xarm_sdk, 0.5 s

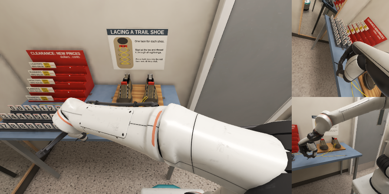R 334 471 92, 11 -2 -99, 60 80 5, 0, tips 24 57 155, 27 74 157, 10 64 89, -15 61 80, -31 59 73. Base. Camera 26 159 587, 78 1 -63, 2 -100 0
arm.set_servo_cartesian([334.3, 471.5, 92.3, 177.0, 5.9, 143.0])
arm.set_gripper_position(0)
arm.move_thumb(24.2, 57.4, 155.3)
arm.move_index(26.6, 74.4, 157.2)
arm.move_middle(9.6, 64.1, 89.0)
arm.move_ring(-14.7, 61.1, 79.6)
arm.move_little(-31.3, 59.4, 72.6)
base.move(0.0, 0.0, 0.0)

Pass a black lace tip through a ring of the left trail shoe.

arm.set_servo_cartesian([400.7, 421.9, 107.3, 178.8, 1.1, 96.3])
arm.move_thumb(27.3, 77.6, 143.1)
arm.move_index(30.5, 55.2, 145.0)
arm.move_middle(9.6, 64.2, 88.9)
arm.move_ring(-15.0, 61.5, 79.3)
arm.move_little(-30.7, 59.3, 72.6)
base.move(0.0, 0.1, 0.0)
